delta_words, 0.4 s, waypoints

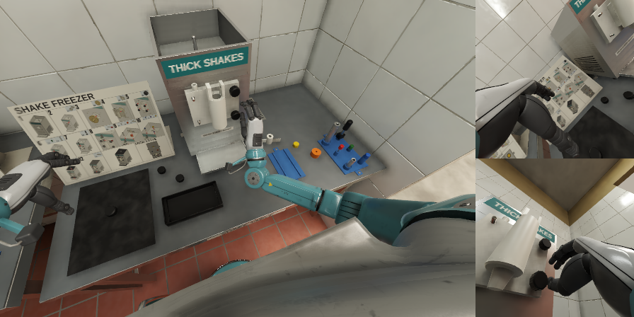R 15 390 461, -35 0 94, 32 -94 12, 24, tips 9 33 122, 24 72 125, 7 71 125. L -394 375 184, -6 95 30, 18 31 -93, 96, tips 15 12 123, 21 -106 124, 4 -106 125. Base. Camera 1344, 0 82 57, 100 0 0

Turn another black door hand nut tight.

R left 21 down 2 near 6 tipaway 0 open 19t503481503i500500500 L left 1 B500500500
